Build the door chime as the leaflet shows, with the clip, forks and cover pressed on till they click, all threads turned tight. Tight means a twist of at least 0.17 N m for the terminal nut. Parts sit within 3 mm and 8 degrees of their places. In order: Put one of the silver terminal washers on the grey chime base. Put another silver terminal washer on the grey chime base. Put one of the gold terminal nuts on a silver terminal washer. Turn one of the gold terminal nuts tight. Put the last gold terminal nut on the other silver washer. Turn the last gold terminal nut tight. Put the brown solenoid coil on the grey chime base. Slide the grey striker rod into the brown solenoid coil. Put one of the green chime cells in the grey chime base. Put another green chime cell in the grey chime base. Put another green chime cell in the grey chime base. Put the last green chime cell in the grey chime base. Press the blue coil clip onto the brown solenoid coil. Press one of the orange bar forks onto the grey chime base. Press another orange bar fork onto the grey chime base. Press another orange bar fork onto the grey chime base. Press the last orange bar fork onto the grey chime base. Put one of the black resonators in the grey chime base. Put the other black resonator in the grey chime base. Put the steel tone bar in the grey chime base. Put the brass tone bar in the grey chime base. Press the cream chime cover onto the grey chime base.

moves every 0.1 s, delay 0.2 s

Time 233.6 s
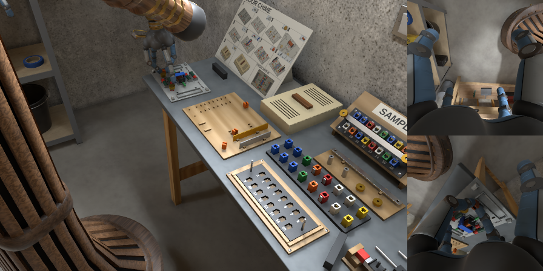C542 R456690570508599487590499544007t500488677i619500676m499514677r383500677e487600484 L289628576500600500598500479195t500610679i610500679m500390679r390500679e392564570

R501513497
R500512497
hold
hold
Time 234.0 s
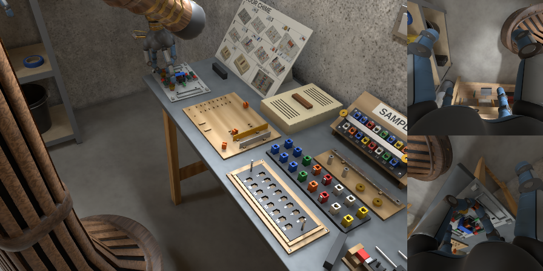C542 R456691570508599487590499544006t500488677i616500677m498513677r384500677e486599484 L289628576500600500598500479195t500610679i610500679m500390679r390500679e393564570

hold
hold
R500504497
R500498497t500515491i499500500m502477486
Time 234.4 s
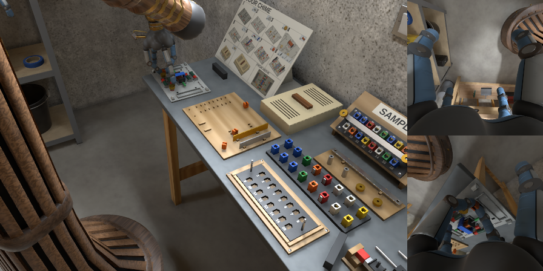C542 R456691570508599487590499544006t500488677i616500677m498513677r384500677e486599484 L289628576500600500598500479195t500610679i610500679m500390679r390500679e393565570

R500498498t500505497m500492496
Rt500500499i501500500m499500500
R500499497t500500499i501500500m500501499
Rt500500499m500501499
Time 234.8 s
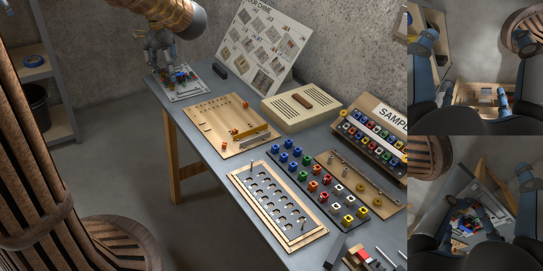C542 R456690571508599486590499544009t500486678i615500677m498514678r384500677e487600484 L290628576500600500598500479195t500610679i610500679m500390679r390500679e393565570

hold
R500498498
R500491499
R501482497m499498499
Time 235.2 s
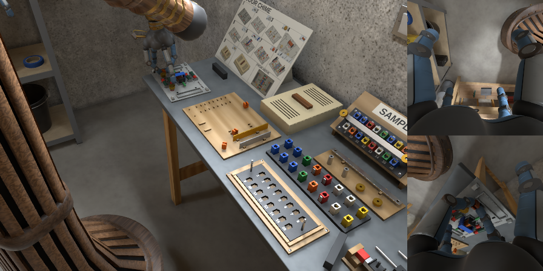C542 R456690570508599487590499544012t500485677i617500677m499517677r384500677e487600484 L289628576500600500598500479195t500610679i610500679m500390679r390500679e392564570

R504469491500502500500e515493497
R509462482501504500500t500498501i513500493m501501501r486500493e525495489
R518468467501505501500t500497502i520500488m501503502r481500489
R525481453501507501500t500497502i520500487m502503502r482500489
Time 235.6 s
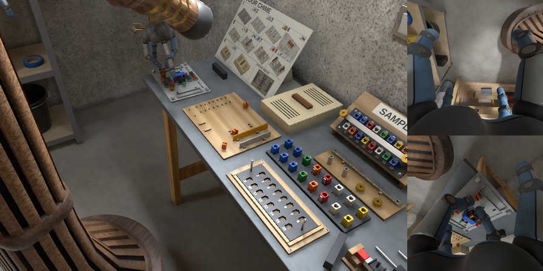C542 R457678567508599488591498542011t500485677i620500676m498516677r381500676e495598480 L289628576500600500598500479195t500610679i610500679m500390679r390500679e392564570

R528492446501508501500t500498501i515500489r485500490e531521451
R528498444501509501500t500498500i511500492r488500491e527521447
R528501445500510501500m500501500r492500493e521521446
R527501448500510501500i504500497e516519447
